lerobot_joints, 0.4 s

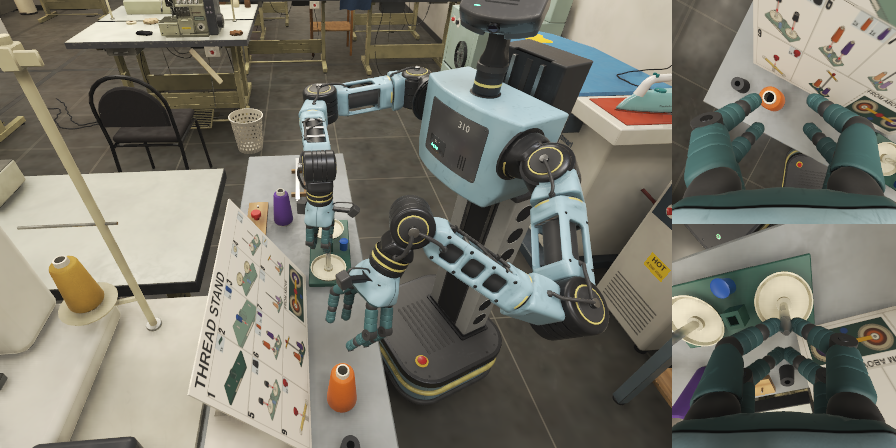R joints 86 16 -89 88 86 -88 16, 470 3 101, 2 3 -100, 56 83 4, 7, tips 19 -10 131, 19 13 131, -19 5 130, -19 -5 130. L joints 49 53 -31 112 53 -100 132, 542 301 191, 47 6 -88, 13 -99 0, 46, tips 19 31 131, 19 -31 131, -19 -31 131, -19 31 131. Torso joints 614. Base. Camera 725 631 754, -32 -68 -66, -91 42 1
{"right_j1.pos": 86.3, "right_j2.pos": 16.1, "right_j3.pos": -88.9, "right_j4.pos": 87.7, "right_j5.pos": 86.0, "right_j6.pos": -87.8, "right_j7.pos": 15.8, "right_grip.pos": 6, "right_thumb_x.pos": 18.7, "right_thumb_y.pos": -9.8, "right_thumb_z.pos": 130.5, "right_index_x.pos": 18.6, "right_index_y.pos": 13.4, "right_index_z.pos": 131.1, "right_middle_x.pos": -18.6, "right_middle_y.pos": 5.3, "right_middle_z.pos": 129.7, "right_ring_x.pos": -18.6, "right_ring_y.pos": -5.4, "right_ring_z.pos": 129.6, "left_j1.pos": 48.6, "left_j2.pos": 53.1, "left_j3.pos": -31.0, "left_j4.pos": 111.9, "left_j5.pos": 53.1, "left_j6.pos": -99.6, "left_j7.pos": 132.4, "left_grip.pos": 41, "left_thumb_x.pos": 18.9, "left_thumb_y.pos": 31.1, "left_thumb_z.pos": 131.2, "left_index_x.pos": 18.6, "left_index_y.pos": -31.0, "left_index_z.pos": 131.2, "left_middle_x.pos": -18.6, "left_middle_y.pos": -31.1, "left_middle_z.pos": 131.1, "left_ring_x.pos": -18.6, "left_ring_y.pos": 30.9, "left_ring_z.pos": 131.0, "t1.pos": 614.1, "forward.pos": 0.0, "left.pos": 0.0, "turn_left.pos": 0.0}

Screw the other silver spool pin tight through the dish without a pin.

{"right_j1.pos": 84.8, "right_j2.pos": 17.8, "right_j3.pos": -88.0, "right_j4.pos": 93.3, "right_j5.pos": 83.1, "right_j6.pos": -89.9, "right_j7.pos": 79.0, "right_grip.pos": 0, "right_thumb_x.pos": 18.8, "right_thumb_y.pos": 2.1, "right_thumb_z.pos": 124.6, "right_index_x.pos": 18.6, "right_index_y.pos": -7.8, "right_index_z.pos": 121.0, "right_middle_x.pos": -18.6, "right_middle_y.pos": -10.4, "right_middle_z.pos": 120.5, "right_ring_x.pos": -18.6, "right_ring_y.pos": 10.4, "right_ring_z.pos": 120.4, "left_j1.pos": 48.0, "left_j2.pos": 53.2, "left_j3.pos": -31.0, "left_j4.pos": 112.0, "left_j5.pos": 52.8, "left_j6.pos": -99.1, "left_j7.pos": 132.5, "left_grip.pos": 41, "left_thumb_x.pos": 18.9, "left_thumb_y.pos": 31.3, "left_thumb_z.pos": 131.2, "left_index_x.pos": 18.6, "left_index_y.pos": -30.7, "left_index_z.pos": 130.8, "left_middle_x.pos": -18.6, "left_middle_y.pos": -30.6, "left_middle_z.pos": 131.0, "left_ring_x.pos": -18.6, "left_ring_y.pos": 30.8, "left_ring_z.pos": 131.1, "t1.pos": 617.6, "forward.pos": -0.1, "left.pos": 0.0, "turn_left.pos": 0.0}
